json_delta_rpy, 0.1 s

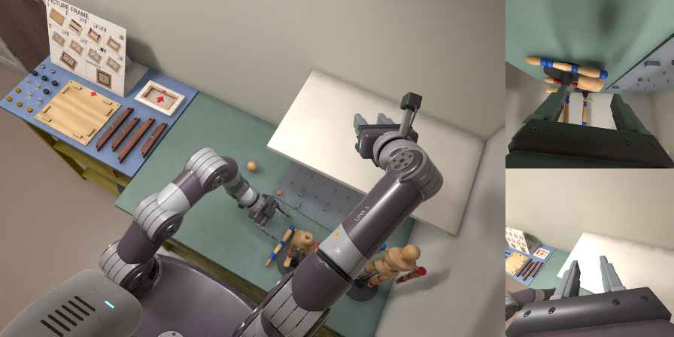R 535 -187 662, 71 41 -57, 50 -87 0, 38. L 425 -89 90, 0 -78 -63, 99 -10 12, 81. Base. Camera 55 -173 1284, 39 21 -90, 49 -87 0

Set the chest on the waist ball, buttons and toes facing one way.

{"right": {"position": {"x": 0.2, "y": -0.4, "z": -0.1}}, "left": {"position": {"x": 2.6, "y": -4.3, "z": -2.2}}}
